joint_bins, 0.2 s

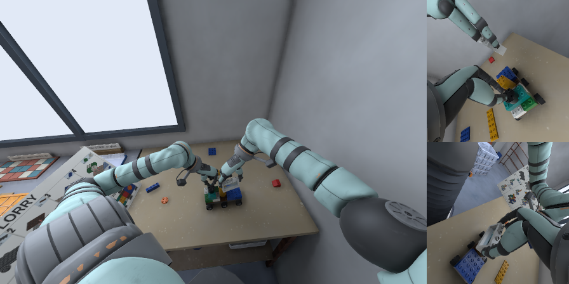R joints 96 -10 -68 40 147 -100 -52, 360 225 192, 2 -2 -100, -85 53 -2, 40, tips 12 3 105, 13 74 105, 5 38 53. L joints -7 63 4 130 91 -75 13, 347 310 124, 0 0 -100, -77 64 0, 0, tips 13 -29 104, 14 -47 105, 5 -36 62. Torso joints 283. Base. Head 40 35. Camera 105 60 623, 58 52 -63, 64 -77 -5

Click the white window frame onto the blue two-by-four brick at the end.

127 125 137 122 122 122 132 78 128 128 128 128 128 128 128 128 128 127 129 131 129 130 128 129 1 128 128 128 128 127 128 128 128 128 128 128 128 128 128 128
